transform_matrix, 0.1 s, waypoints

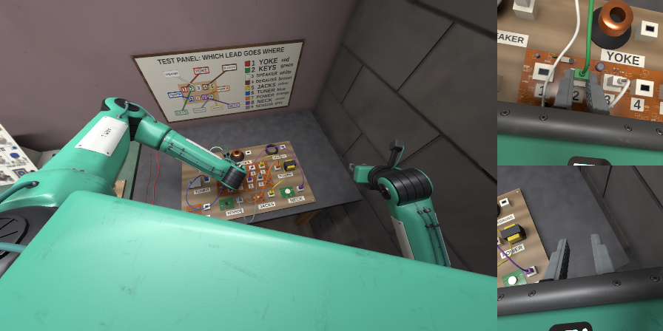R 498 -304 239, 71 0 -71, 10 -99 10, 30. L 501 171 54, 56 25 -79, 39 -92 -1, 17. Base. Camera 121 13 736, 52 11 -85, 20 -98 0
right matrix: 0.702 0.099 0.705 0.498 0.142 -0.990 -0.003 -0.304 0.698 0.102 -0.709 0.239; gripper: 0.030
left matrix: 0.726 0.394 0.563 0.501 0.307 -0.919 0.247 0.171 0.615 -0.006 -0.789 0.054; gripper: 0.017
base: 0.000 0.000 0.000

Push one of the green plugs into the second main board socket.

right matrix: 0.707 0.096 0.701 0.499 0.139 -0.990 -0.004 -0.303 0.693 0.100 -0.713 0.239
left matrix: 0.728 0.394 0.561 0.501 0.307 -0.919 0.247 0.172 0.613 -0.008 -0.790 0.049; gripper: 0.000
base: 0.000 -0.001 -0.001
